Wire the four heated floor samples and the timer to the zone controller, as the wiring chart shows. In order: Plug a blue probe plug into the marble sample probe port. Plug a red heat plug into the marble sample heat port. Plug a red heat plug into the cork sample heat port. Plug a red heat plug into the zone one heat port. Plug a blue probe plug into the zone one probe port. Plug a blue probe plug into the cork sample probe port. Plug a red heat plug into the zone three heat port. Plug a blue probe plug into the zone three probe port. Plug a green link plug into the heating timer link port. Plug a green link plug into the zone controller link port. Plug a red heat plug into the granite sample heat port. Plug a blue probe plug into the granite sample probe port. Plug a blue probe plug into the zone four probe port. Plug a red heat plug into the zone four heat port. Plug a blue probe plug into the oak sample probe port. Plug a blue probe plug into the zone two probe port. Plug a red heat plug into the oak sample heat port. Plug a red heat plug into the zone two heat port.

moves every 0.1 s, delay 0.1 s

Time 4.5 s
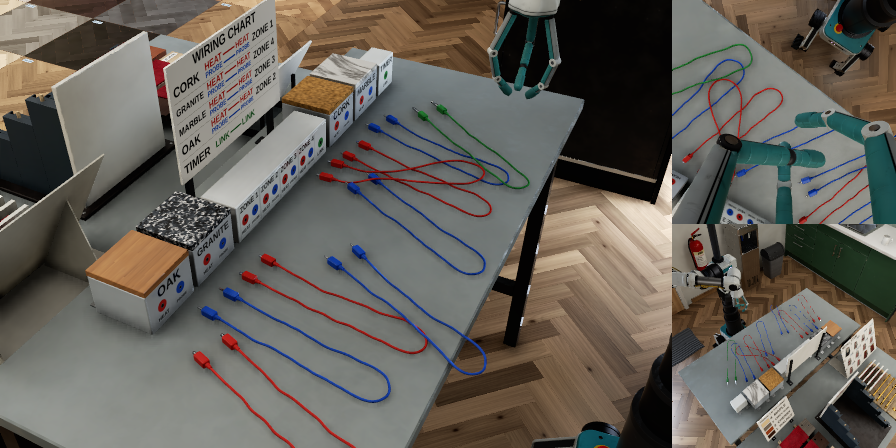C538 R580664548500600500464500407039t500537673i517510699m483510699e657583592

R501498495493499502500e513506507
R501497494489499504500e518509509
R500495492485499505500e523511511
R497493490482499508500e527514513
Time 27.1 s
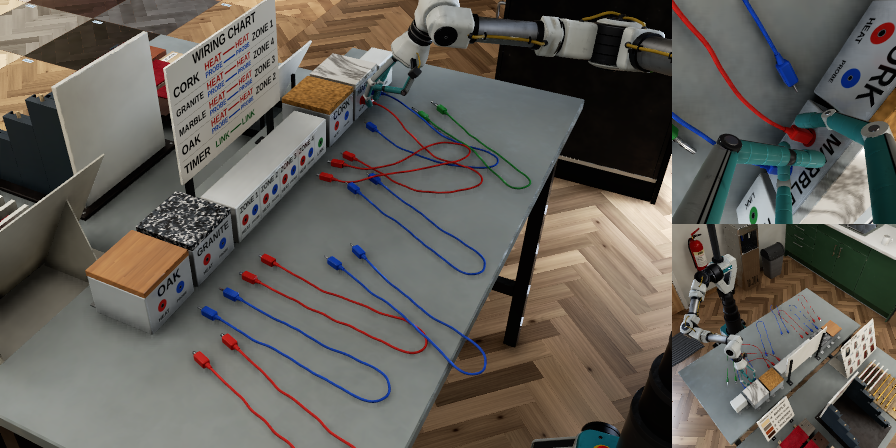C538 R524723642460589520420455540039t500537673i517510699m482510700e643671609

R494478464500498500500
R486481452500497500500
R481484446500496500500
R479489442500496500500
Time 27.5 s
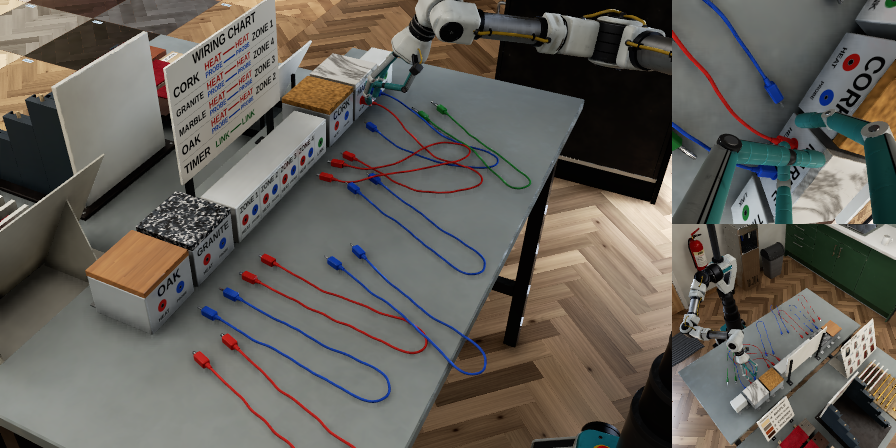C538 R522716630459589519419455538039t500537673i517510699m482510700e640671608

R479494441500496500500e477504491
R479499440500496500500
R479501442500496500500
R480504444500496500500
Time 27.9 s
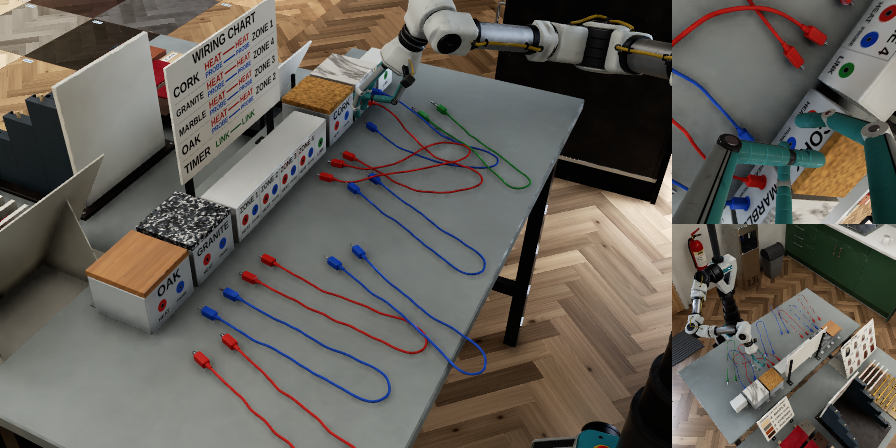C538 R514715609458589517418455534039t500537673i517510699m482510700e631673604

R482505450500496500500
R487505460
R491503472
R495501484
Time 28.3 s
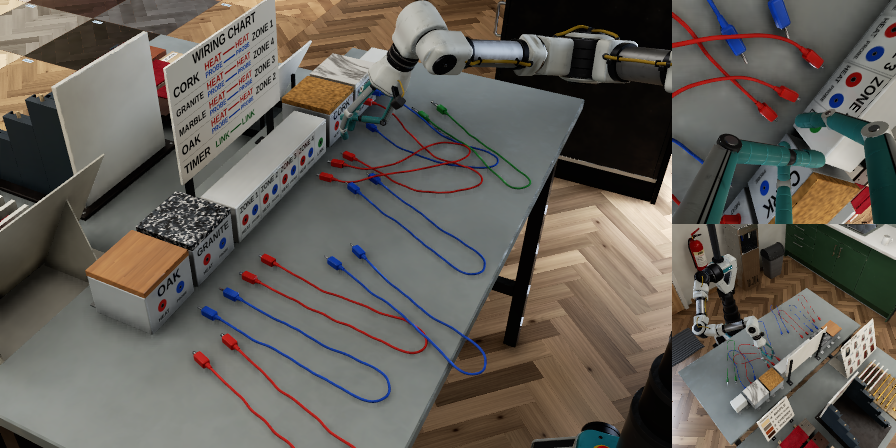C538 R508717593458589516416455531039t500537673i517510699m482510700e624676600

R498500492
hold
R501499499
hold
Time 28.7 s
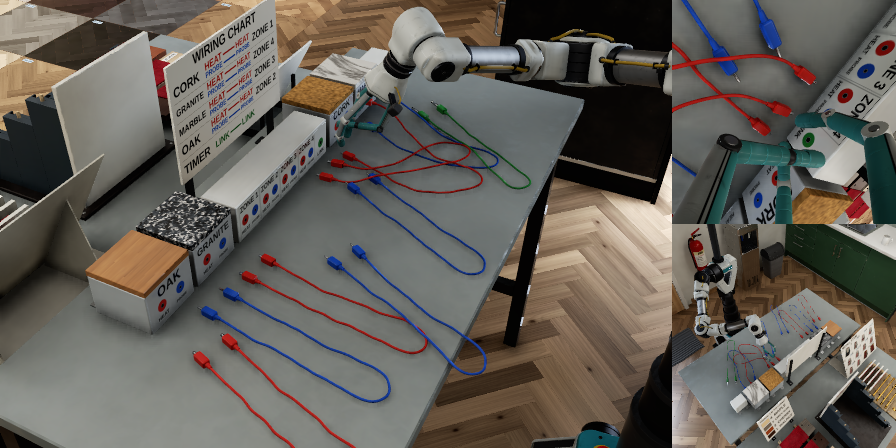C538 R507717590458589516416455531039t500537673i517510699m482510700e623677599

R501500499
R501505499
R501513499
R501522499
R501527498
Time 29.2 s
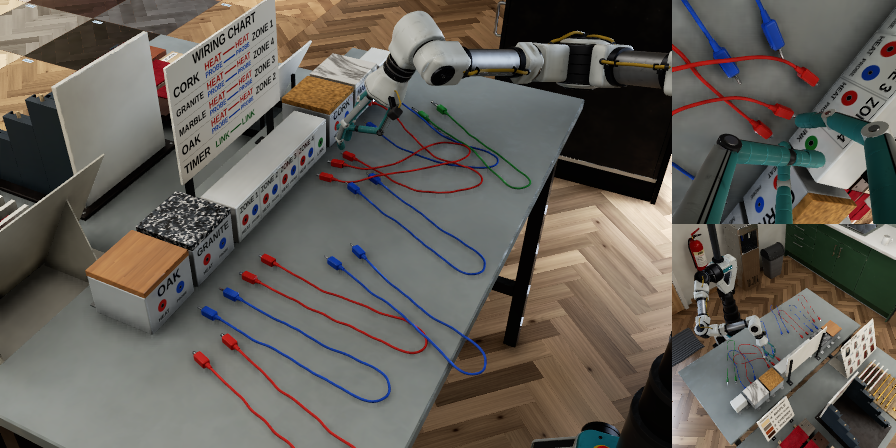C538 R507721591458589516416455531039t500537673i517510699m482510700e624678599

R500526498e505509499
R500522498
R500517499
R501514499
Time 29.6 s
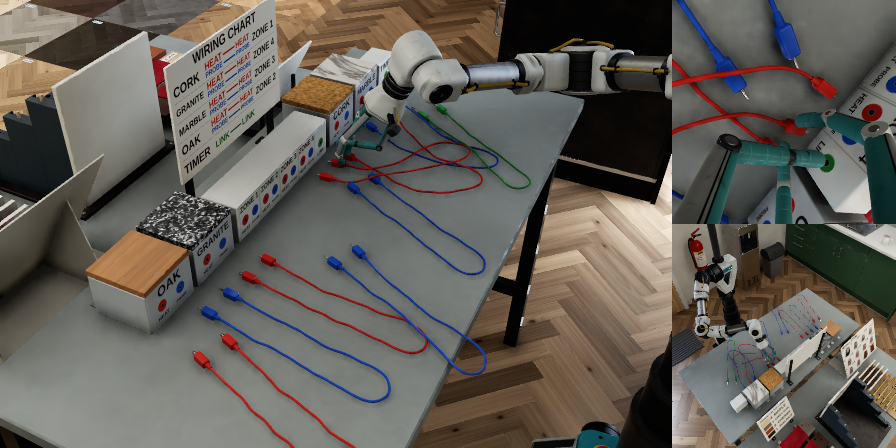C538 R507730590458589516416455531039t500537673i517510699m482510700e625681598

R501509498
hold
hold
hold
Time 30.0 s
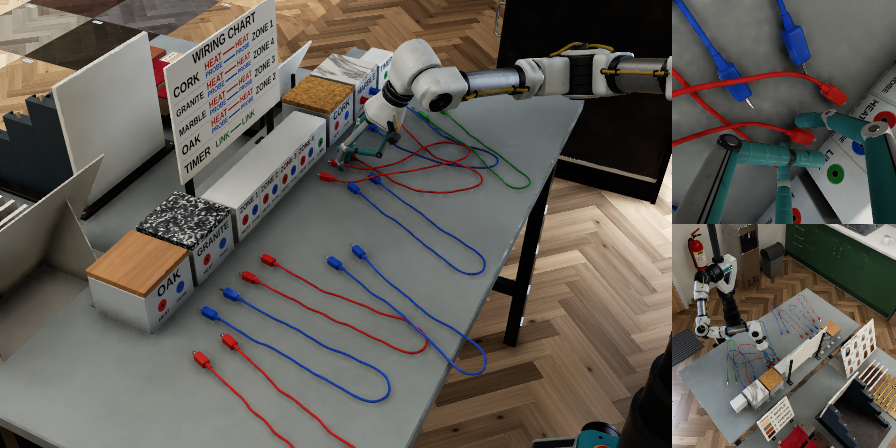C538 R507733590458589516416455531038t500537673i517510699m482510700e626683598

Ri490494501m510494500
Rm511494500
Ri490494500m510494500
Ri492494498m509495499
Ri490493497m510494498
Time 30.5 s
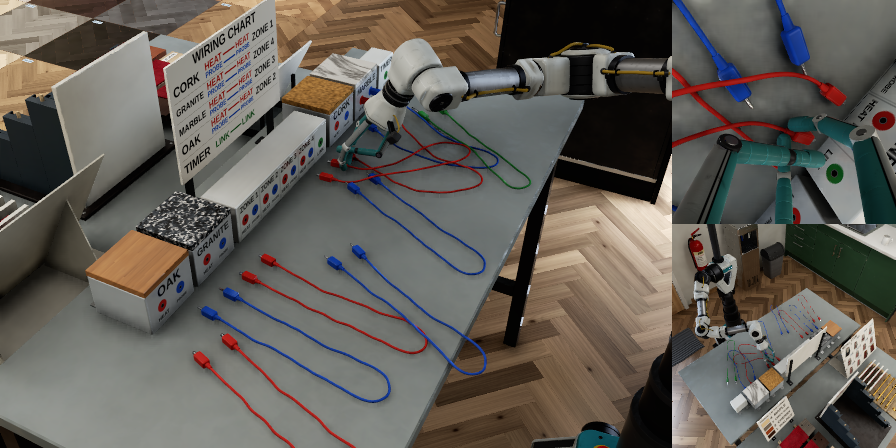C538 R507732590457589516416455531025t500537673i509505701m491505700e626683598

Ri488492496m513493497
Ri486492495m514493495
Ri484493493m515493493
Ri484496493m513496494
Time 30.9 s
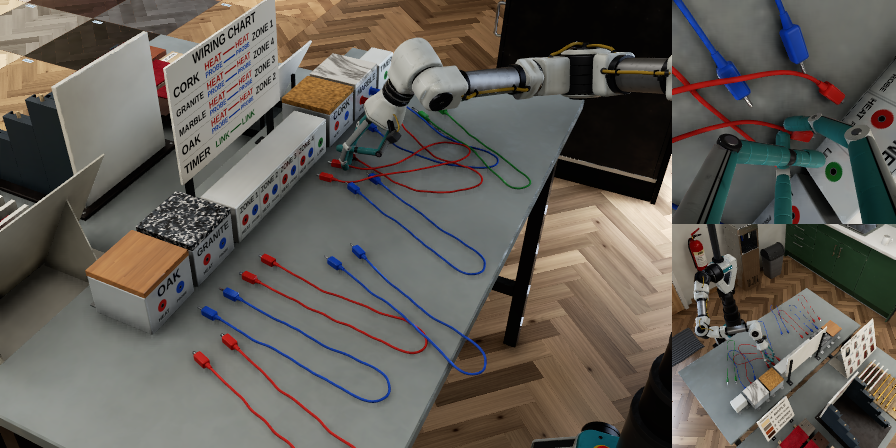C538 R507732590457589516416454531022t500537673i508501701m493502701e626682598

Ri483499493m512499494
Ri482501493m513501494
Ri482503493m515503494
Ri482504494m517503495
